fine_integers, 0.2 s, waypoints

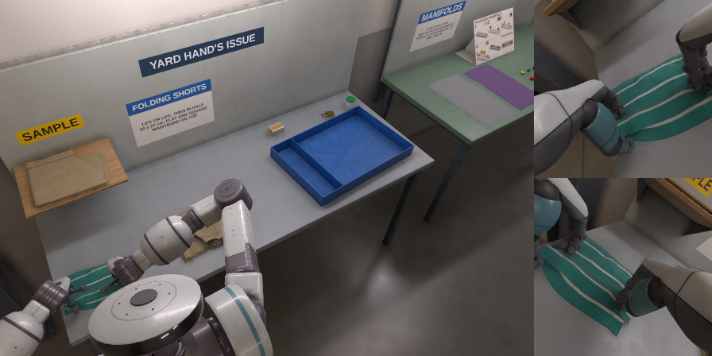R 635 44 841, 2 3 -100, 100 9 3, 0, tips 20 55 153, 30 64 155, 5 58 153. L 641 231 844, -9 -1 -100, -100 0 9, 55, tips 21 -20 153, 30 -96 155, 6 -96 154. Base. Camera -345 8 2328, 57 -38 -73, -53 -85 2
63454,4362,84074,-21167,-23159,-601,0,1985,5472,15305,3023,6362,15525,500,5763,15290,64115,23061,84441,21716,-21760,-846,5489,2111,-2035,15340,2968,-9574,15460,623,-9553,15446,0,0,0

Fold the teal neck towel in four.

64275,5121,83974,-20652,-23609,-599,0,2578,8816,13698,2829,3848,14351,709,4941,14822,63852,23916,84343,22030,-21318,-890,5519,2142,-2044,15307,2966,-9589,15462,523,-9653,15546,1,-1,1
